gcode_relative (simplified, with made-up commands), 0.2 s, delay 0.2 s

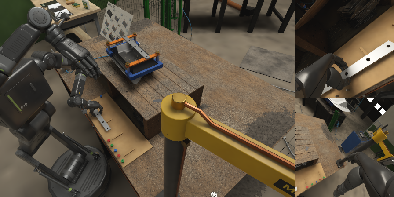R 430 71 639, 0 0 -100, 100 0 0, 96, tips 15 -12 123, 21 106 124, 4 106 125, -13 107 122, -28 104 102. L 185 284 19, 0 0 -100, -56 -83 0, 26, tips 15 -25 124, 24 -67 125, 6 -67 125, -10 -40 60, -21 -39 54. Base. Camera 885 -399 1090, -27 63 -73, 94 33 -5

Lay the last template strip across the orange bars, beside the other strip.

T2 G91 G1 X0.3 Y0.0 Z7.6 A0.0 B0.0 C0.0 S11.7
T2 M100 (ring) 0.1 -0.9 -1.2
T2 M100 (little) -0.3 -1.0 -1.2
